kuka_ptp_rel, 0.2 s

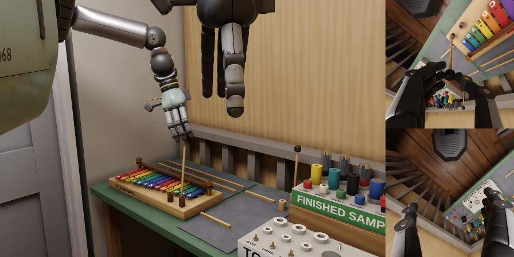R joints 132 18 -105 117 -71 35 99, 410 -33 466, 0 0 -100, 0 100 0, 126, tips 0 -75 145, 23 74 147, 0 74 147, -23 74 147. L joints 72 110 -89 107 -57 15 -9, 342 567 256, 28 -24 -93, 18 97 -19, 18, tips 0 19 145, 23 -16 146, 0 -17 147, -23 -16 146. Torso joints 911. Base. Camera 359 -489 531, 1 97 -24, 100 -1 -3

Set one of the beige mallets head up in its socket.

L: PTP_REL {A1 -0.16, A2 -0.17, A3 -0.40, A4 -0.15, A5 0.54, A6 -0.10, A7 -0.05}
L: GRIP(3.6)
